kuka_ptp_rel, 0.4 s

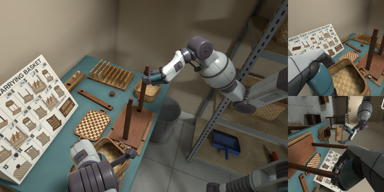R joints 15 27 4 133 55 -71 -82, 587 -216 255, 82 -3 -57, 4 100 0, 7, tips 22 43 153, 29 70 155, 6 71 155. L joints 75 63 -77 112 77 -42 27, 628 181 185, -15 -31 -94, -90 44 0, 119, tips 23 24 147, 30 -117 154, 6 -115 154. Torso joints 542. Base. Camera 487 456 795, 10 -71 -69, -95 -28 15

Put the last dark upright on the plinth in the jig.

R: PTP_REL {A1 -0.76, A2 0.05, A3 -0.01, A4 -0.30, A5 0.31, A6 1.15, A7 -1.51}
R: GRIP(0.0)
L: GRIP(104.7)
